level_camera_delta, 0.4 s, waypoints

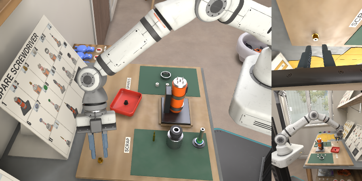R -101 677 433, 8 82 -57, 99 0 13, 24. Camera 734, 1 70 72, 100 -1 0

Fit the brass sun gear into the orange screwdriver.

R499513501500522500500
